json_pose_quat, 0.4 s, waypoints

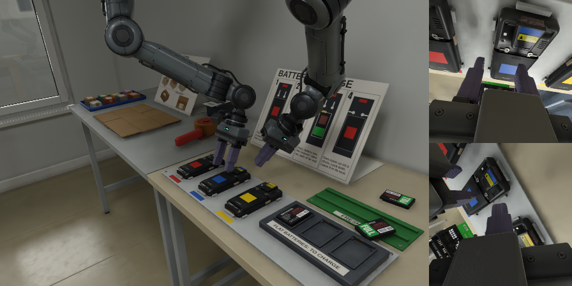R 279 -34 71, -46 38 -80, 80 -22 -56, 0. L 196 39 52, -41 -8 -91, 20 -98 0, 46. Base. Camera -154 -732 489, 36 84 -40, 90 -42 -8
{"right": {"position": [0.279, -0.034, 0.071], "rotation": [0.304, -0.777, -0.546, 0.080], "gripper": 0.000}, "left": {"position": [0.196, 0.039, 0.052], "rotation": [0.022, 0.972, 0.096, -0.216], "gripper": 0.046}, "base": [0.000, 0.000, 0.000]}

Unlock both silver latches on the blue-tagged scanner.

{"right": {"position": [0.279, -0.033, 0.072], "rotation": [0.305, -0.777, -0.546, 0.080]}, "left": {"position": [0.196, 0.040, 0.052], "rotation": [0.021, 0.971, 0.096, -0.216], "gripper": 0.047}, "base": [0.005, -0.025, -0.002]}
